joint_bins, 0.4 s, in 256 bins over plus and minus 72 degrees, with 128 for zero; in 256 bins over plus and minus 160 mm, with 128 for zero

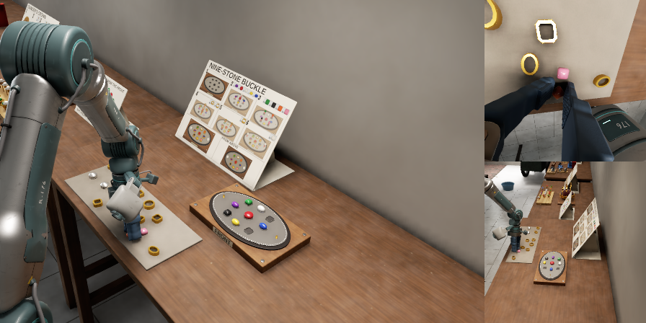R joints -30 36 108 -10 47 -116, 460 209 22, -11 -20 -97, -44 -87 23, 20. Torso joints 158. Base. Camera -77 -452 785, 71 46 -54, 58 -81 7

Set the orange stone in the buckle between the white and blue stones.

140 124 118 129 142 123 37 128 128 128 128
